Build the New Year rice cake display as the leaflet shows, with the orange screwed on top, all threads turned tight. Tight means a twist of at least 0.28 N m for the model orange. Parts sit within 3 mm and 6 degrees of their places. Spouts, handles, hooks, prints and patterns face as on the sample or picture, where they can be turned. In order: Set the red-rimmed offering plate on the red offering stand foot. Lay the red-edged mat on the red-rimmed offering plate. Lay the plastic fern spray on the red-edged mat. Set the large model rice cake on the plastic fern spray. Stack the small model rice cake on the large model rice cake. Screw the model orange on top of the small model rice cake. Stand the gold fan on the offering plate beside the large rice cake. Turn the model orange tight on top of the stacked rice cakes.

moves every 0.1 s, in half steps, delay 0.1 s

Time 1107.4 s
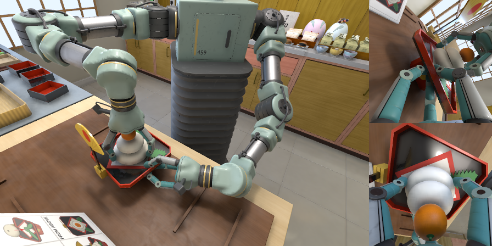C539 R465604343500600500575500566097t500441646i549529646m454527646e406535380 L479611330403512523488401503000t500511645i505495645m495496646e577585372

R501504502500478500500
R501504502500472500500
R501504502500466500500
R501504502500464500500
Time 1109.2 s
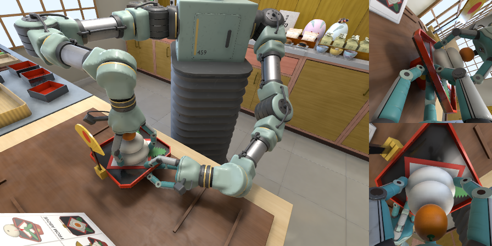C539 R465604343500600500533500594097t500441646i550529646m454527646e406538381 L479611330403512522488401503000t500511645i505495645m495496646e577585371

Rt500498500i502501500m498501500
Rt500497500i503501500m498501500
R501494502t500496500i503502500m497502500
R502492503t500490500i510505500m487507500
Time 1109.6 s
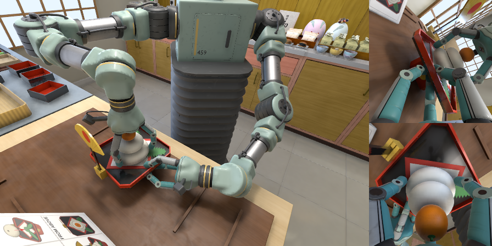C539 R464604342500600500533500594103t500439646i552531646m452529646e406538381 L479611330403512523488401503000t500511645i505495645m495496646e577585371

R502488503t500492500i507504500m488506500
R502484503t500495500i505502500m492504500
R502478503
R502472503t500501500
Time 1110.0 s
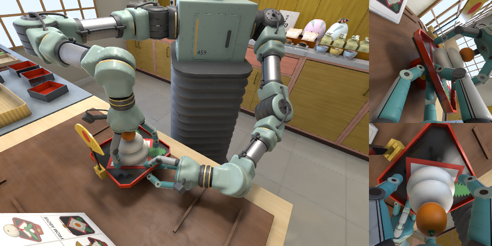C539 R464602342500600500533500594122t500430646i559535647m440535647e406537381 L479611330403512523488401503000t500511645i505495645m495496646e577585372

R502466503e502474499
R501460502e502472499
R501460502e503474498
R501470502e502484499
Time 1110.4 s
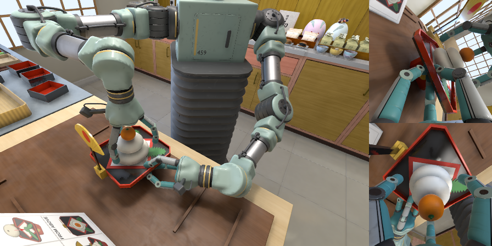C539 R464597343501600500533500594122t500431646i560534647m440535647e406534381 L479611330403512523488401503000t500511645i505495645m495496646e577585372

Re503494498
R502492503 Le492496498
hold
hold
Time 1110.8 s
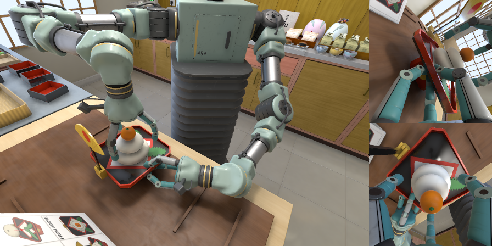C539 R464595343500600500533500594122t500431646i560534647m440535647e406532381 L479611330403512523488401503000t500511645i505495645m495496646e577586371

hold
hold
hold
R501488502t500504500i496498500m503498500
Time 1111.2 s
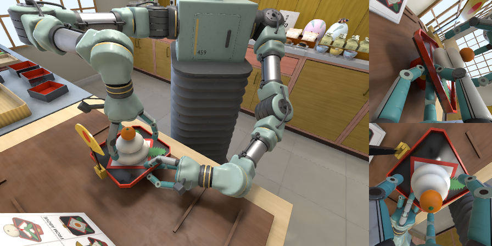C539 R464595343501600500533500594122t500431646i560534647m440535647e406531381 L479611330403512523488401503000t500511645i505495645m495496646e577585371

R501480502t500512500i489494500m510494500
R501472502m510494500
R502472503t500508500i490494500m510494500
R502474503t500504500i490494500m510494500
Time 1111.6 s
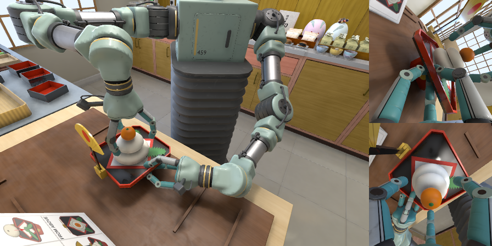C539 R464592343501600500533500594101t500442646i550529647m449530647e406530381 L479611330403512523488401503000t500511645i505495645m495496646e577585371

R502478503t500503500i489494500m510494500
Rt500505500i490494500m510494500
R503488501498496501500t500508500i490494500m510494500
R503492501498480501500t500509500i490494500m510494500
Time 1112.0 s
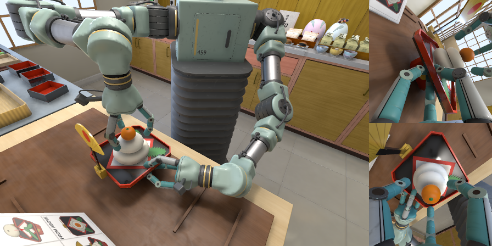C539 R464589343501600500533500594080t500447646i539522647m460523647e406528382 L479611330403512523488401503000t500511645i505495645m495496646e577585371

R502494503498456501500t500511500i496498500m509495500
R502496503501422502500t500512500i496497500m504497500
R502498503501394502500t500511500i497498500m503498500
R501498502501376502500t500508498i486492496m512493496
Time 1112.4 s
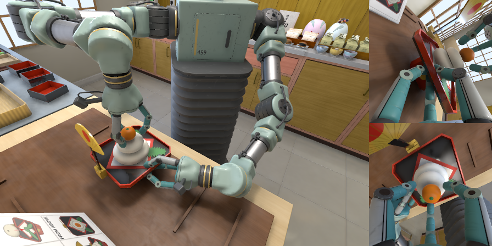C539 R464589343500600500507500600058t500461646i532518647m469518647e406529381 L479611330403512523488401503000t500511645i505495645m495496646e577585371

R501498502500370500500t500502500i498499500m501499500
R501496502498368501500t500508498i491495497m509495497
R502496503498370501500t500500501i505503501m495503501
R502496503498386501500i504502501m496502501
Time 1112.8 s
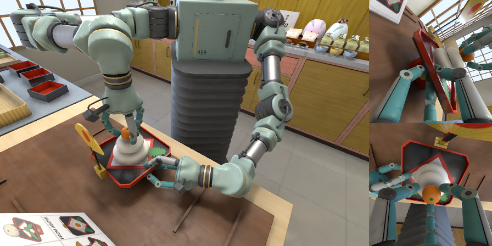C539 R464589342500600500440500580043t500469645i525515645m476514645e406533381 L479611330403512523488401503000t500511645i505495645m495496646e577585371

R502496503500410500500i506503502m494504502
R501498502500444500500i503501501m497502501
Ri501500500m499501500
hold
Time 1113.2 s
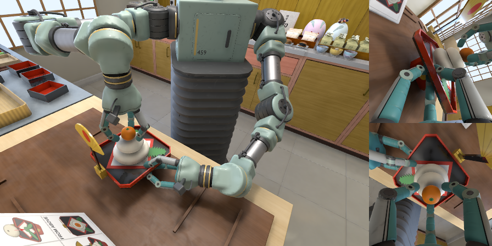C539 R464589343500600500409500542052t500466646i530517647m470517647e406537381 L479611330403512523488401503000t500511645i505495645m495496646e577585371

hold
R502496503
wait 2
R503496501t500504500i496498500m504498500
R503496498
Rt500505500i496498500
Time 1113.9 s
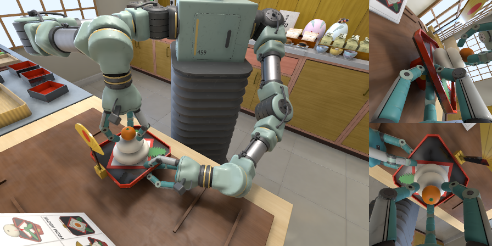C539 R464589342500600500409500541051t500467646i529517646m471517646e406537381 L479611330403512523488401503000t500511645i505495645m495496646e577585371

Rt500504500i496498500m504498500
Rt500504500i496498500m499500500
Rt500504500i496498500
Rt500504500i496498500m499500500
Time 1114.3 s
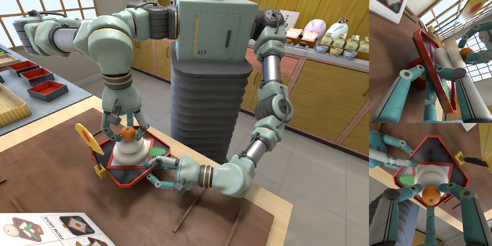C539 R464589342500600500409500541041t500473646i524514646m474515647e406537380 L479611330403512523488401503000t500511645i505495645m495496646e577585371

Rt500504500i500499500
Rt500504500i501500500
Rt500499500i499499500
Rt500509496i485491494m514492495
Rt500516492i477487488m522487490
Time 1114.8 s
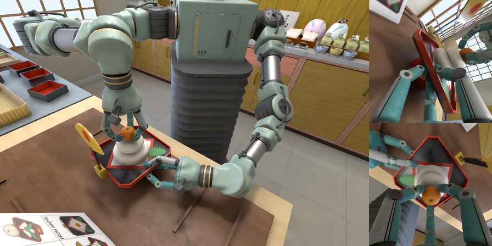C539 R465589342500600500409500541039t500476647i523513647m472516647e406537380 L479611330403512523488401503000t500511645i505495645m495496646e577585371

Rt500518492i476486487m523487489
Rt500520490i473485484m527486486
Rt500523488i470483480m531484483
hold
R501498502500512500500
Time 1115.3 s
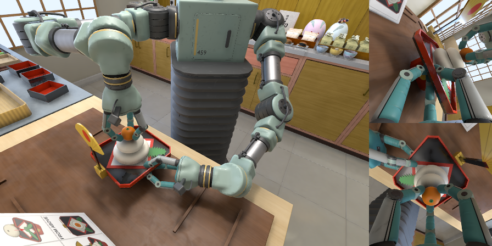C539 R465589342500600500409500541034t500479645i521512646m474514646e406537380 L479611330403512523488401503000t500511645i505495645m495496646e577585371

R501500502500532500500 L503496505500498500500
R498502501500564500500 L504496507500496500500
R498502501500598500500 L505496508500492500500
R497502502500622500500t500525486i466481476m533481479 L506496510500490500500
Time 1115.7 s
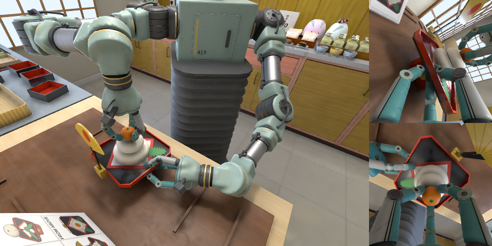C539 R464589342500600500419500558033t500479645i521512646m475515646e406536380 L479611330403512521488401503000t500511645i505495645m495496646e578585372

R497500502500636500500t500528483i463480472m536479475 L506496510500490500500
R495500503500642500500t500531481i460478468m539477471 L506496510500490500500
R496500505500644500500 L506496510500490500500
R496500505500644500500t500527484i463480472m536479475 L506496510498490501500
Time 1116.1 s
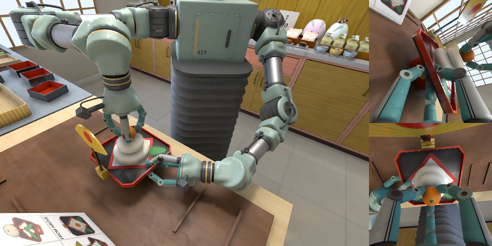C539 R464589342500600500479500598033t500480645i521511646m475515645e406532381 L480611331402513516488401502000t500511645i505495645m495496646e583588373

R497500507500642500500t500530481i460478468m539477471 L506496510498490501500
R498500508500642500500 L506496510500490500500
R498500508499642498500 L506496510500490500500
R500500507499642498500 L506496510500490500500
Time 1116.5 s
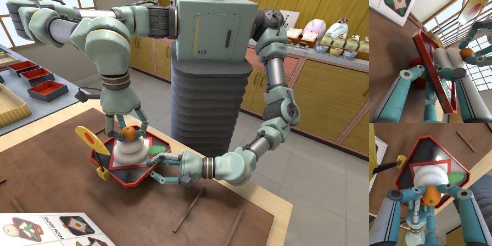C539 R463589343500600500555500583033t500480645i521511646m475515645e405528382 L480611332401512510488401502000t500511645i505495645m495496646e587591375

R501500509500642500500 L506496510500490500500
R503500508500642500500 L506496510500490500500
R504500507500642500500 L506496510500490500500
R503500505500644500500 L506496510500492500500
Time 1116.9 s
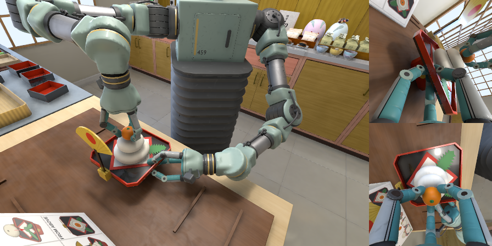C539 R463589344500600500598500519033t500480645i521511646m476515645e405524383 L481611333401513505488401501000t500511645i505495645m495496646e591592377

R505500504500644500500 L505496508500492500500
R505500504500642500500
R507500503500642500500t500530482i459480468m538476472 L503496505
R507500503500642500500
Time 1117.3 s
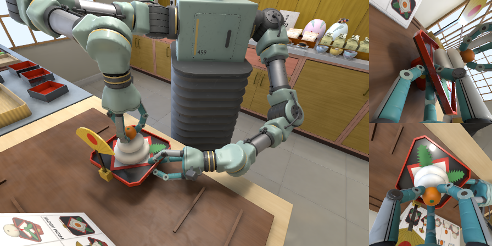C539 R464589344500600500583500444033t500480645i522511646m476515645e406520383 L481611334401513500487401501000t500511645i505495645m495495646e594594378

R507498500500642500500
R506500498500642500500e517464494
R506500498500642500500
R505498497498630501500
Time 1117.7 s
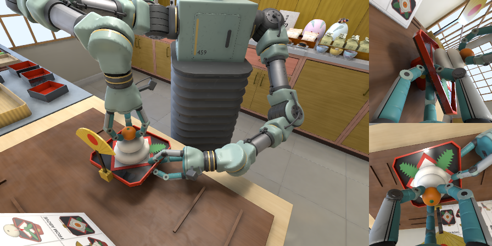C539 R465589344500600500518500402033t500480645i521511646m475514645e408515383 L481611334401513500487401501000t500511645i505495645m495495646e594594378

R503498498498610501500e510490494
R503498498500578500500
R502500499500544500500
hold
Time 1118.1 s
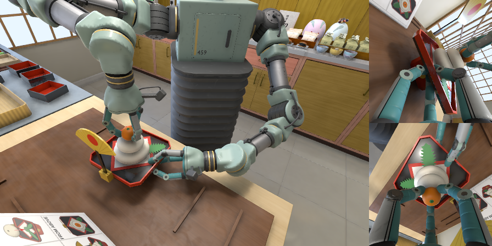C539 R465589344500600500461500408033t500480645i521512646m475514645e409511382 L481611334401512500488401501000t500511645i505495645m495495646e594594378

hold
L502496503
hold
Rt500523488i467484478m531481481
R501498502t500508497i487494495m512493496
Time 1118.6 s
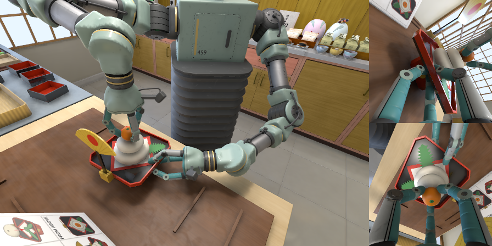C539 R465589344500600500456500410033t500480645i521512646m475514645e409511382 L481611334401513500487401501000t500511645i505495645m495495646e594594378

R502496499t500499500i501500500m500500501
Rt500498500i501501500m499501500
R501496497t500498500i502502500m498501500
Rt500497500i503502500m497502500
R499494498t500489500i508505500m492505500
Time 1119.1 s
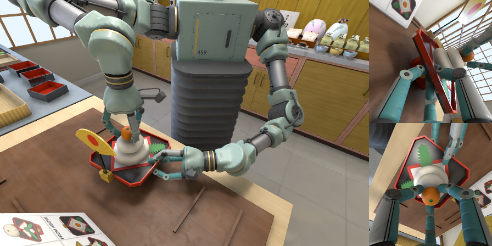C539 R465589343500600500456500410039t500475646i523513646m473515646e410511382 L481611334401513500487401501000t500511645i505495645m495495646e594594378

Rt500487500m494504500
Rt500490500m498502500
Rt500497501i502502500m502499500
Rt500501501m502499500
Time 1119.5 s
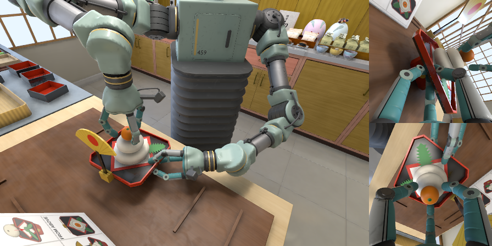C539 R465589343500600500456500410057t500463646i531518646m468519646e410511382 L481611334401513500487401501000t500511645i505495645m495495646e594594378

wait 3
R502498503500478500500t500502500i499499500m502499500
R502498503500452500500t500505499i495497499m505497499
R502498503500416500500t500501500i499499500m502499500
R502496503500388500500t500505499i494496499m506496499
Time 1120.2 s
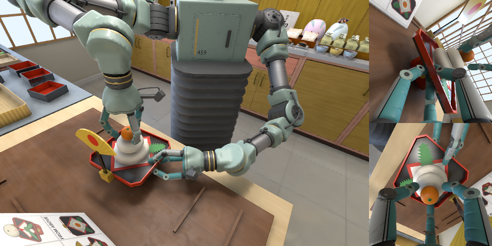C539 R465589343500600500465500406052t500466647i530517646m470517646e409511382 L481611334401513500487401501000t500511645i505495645m495495646e594594378

R503496501498368501500t500499501i501501501m499500501
R501496502498360501500m498501501
R501498502498358501500
R502498503501358502500t500499500
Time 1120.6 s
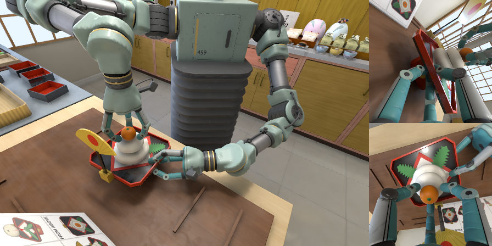C539 R465589343500600500530500405049t500467647i528516646m472516646e408516382 L481611334401513500487401501000t500511645i505495645m495495646e594594378

R502498503501358502500
R502496503501356502500
R502496503500356500500
R502496503500356500500
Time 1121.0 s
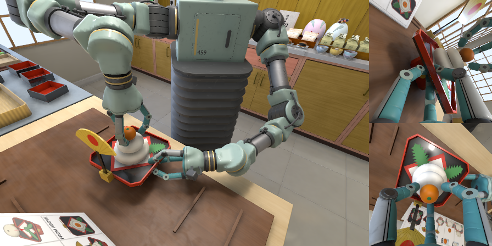C539 R465589343500600500589500455051t500466647i529517647m471517647e407521382 L481611334401513500487401501000t500511645i505495645m495495646e594594378

R501498502498358501500
R501498502498358501500
R501498502498358501500
R502496503500356500500
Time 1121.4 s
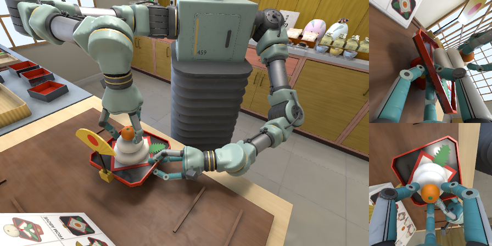C539 R465589343500600500595500532051t500466647i529517647m471517647e406526381 L481611334401513500487401501000t500511645i505495645m495495646e594594378

R502496503500356500500
R502496503500356500500
R501496502498358501500
R501498502498358501500
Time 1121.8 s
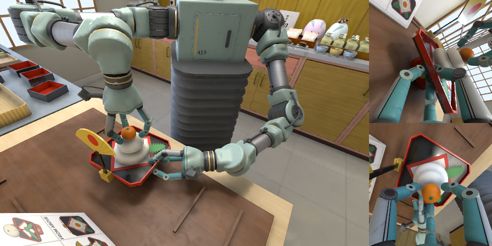C539 R465589343500600500543500590051t500466647i529517647m471517647e406531381 L481611334401513500487401501000t500511645i505495645m495495646e594594378

R502498503498358501500
R502498503501356502500
R504496502501356502500
R503496501498356501500
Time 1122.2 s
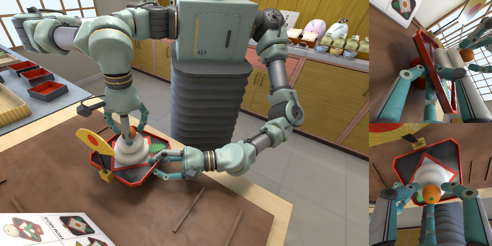C539 R465589343500600500465500594051t500466647i529517647m471517647e406536381 L481611334401513500487401501000t500511645i505495645m495495646e594594378

R504496502500358500500
R502498503500360500500
R502498503500380500500
R502498503498404501500
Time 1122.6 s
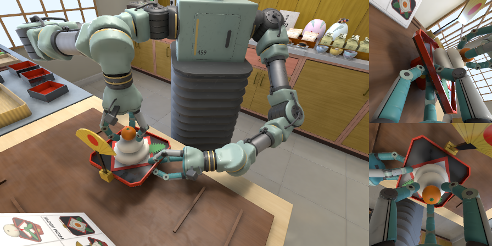C539 R465589343500600500409500541051t500466647i529517647m471517647e407541380 L481611334401513500487401501000t500511645i505495645m495495646e594594378

R502496503498440501500
hold
R501496502
hold
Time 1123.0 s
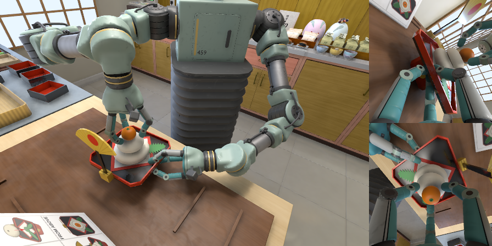C539 R465589343500600500400500499051t500466647i529517647m471517647e407544380 L481611334401513500487401501000t500511645i505495645m495495646e594594378

hold
hold
R500498504t500506500i495497500m505497500
R500500504502500499500
Rt500506500
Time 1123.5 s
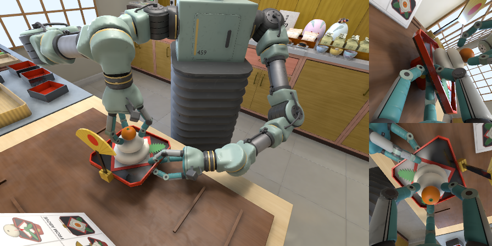C539 R465589343500600500400500498047t500469647i527516647m472516647e407544380 L481611334401513500487401501000t500511645i505495645m495495646e594594378

R499498503t500506500i495497500m505497500
Rt500506500i495497500m505497500
Rt500503500i495497500m501500500
Rt500508497i491495496m509495496
Rt500521489i475485485m526485485
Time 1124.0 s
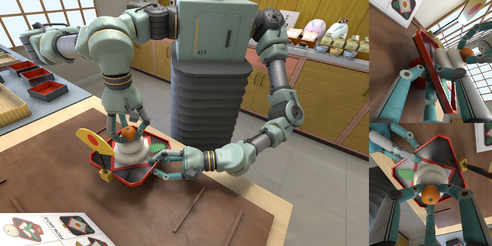C539 R464589343500600501400500498037t500474648i523513648m476514647e407544380 L481611334401513500487401501000t500511645i505495645m495495646e594594378

Rt500532481i464479472m538478472
Rt500526486i470483480m532482480
Rt500525487
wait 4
R502492503
hold
hold
R501498502498514501500t500528485i467480477m534479477
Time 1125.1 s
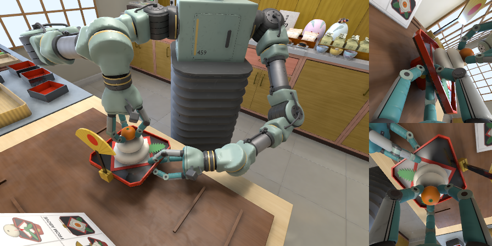C539 R464589343500600501400500498033t500477646i521513646m477513646e407544380 L481611334401513500488401501000t500511645i505495645m495496646e594594378

R501504502498528501500
R501504502500550500500
R501504502500566500500i467481477
R501504502500582500500t500531482i464479473m537477473
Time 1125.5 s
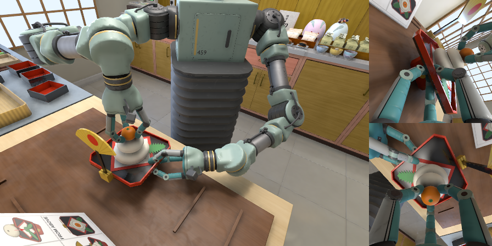C539 R464590343500600500400500510033t500477646i521512646m478513646e406544380 L481611334401513500487401501000t500511645i505495645m495496646e594594378

R499504503500596500500t500533479i461478468m540475468
R499504503500604500500
R499504503500608500500
R499502503500608500500
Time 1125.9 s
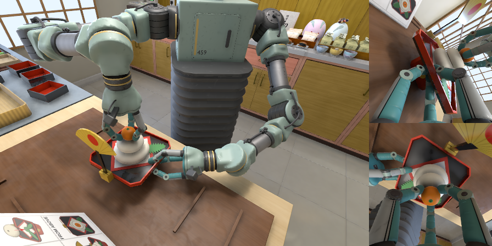C539 R464590343500600500417500555033t500477646i520512646m478514646e406541381 L481611334401513500487401501000t500511645i505495645m495496646e594594378

R499502503500608500500
R499502503502608499500
R499502503502610499500
R500502504502610499500
